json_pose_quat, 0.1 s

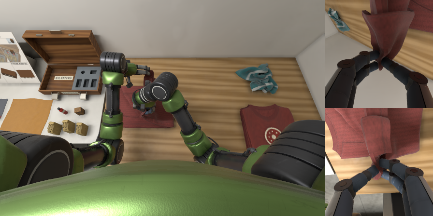R 334 79 197, 0 7 -100, -5 -100 -7, 0, tips 0 -7 144, 12 8 145, -12 8 147. L 542 81 197, 34 -68 -66, 25 74 -63, 2, tips 0 12 144, 12 -7 147, -12 -6 147. Base. Head 0 68. Camera 90 0 827, 37 0 -93, 0 -100 0
{"right": {"position": [0.334, 0.079, 0.197], "rotation": [0.034, -0.999, 0.027, 0.001], "gripper": 0.000, "thumb": [0.000, -0.007, 0.144], "index": [0.012, 0.008, 0.145], "middle": [-0.012, 0.008, 0.147]}, "left": {"position": [0.542, 0.081, 0.197], "rotation": [0.208, 0.056, 0.908, -0.359], "gripper": 0.002, "thumb": [0.000, 0.012, 0.144], "index": [0.012, -0.007, 0.147], "middle": [-0.012, -0.006, 0.147]}, "base": [0.000, 0.000, 0.000], "head": [-0.002, 1.185]}

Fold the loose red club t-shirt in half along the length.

{"right": {"position": [0.334, 0.084, 0.196], "rotation": [0.038, -0.999, 0.027, 0.001], "thumb": [0.000, 0.019, 0.128], "index": [0.012, -0.012, 0.135], "middle": [-0.012, -0.016, 0.135]}, "left": {"position": [0.542, 0.085, 0.196], "gripper": 0.000, "thumb": [0.000, -0.014, 0.129], "index": [0.012, 0.017, 0.134], "middle": [-0.012, 0.017, 0.134]}}
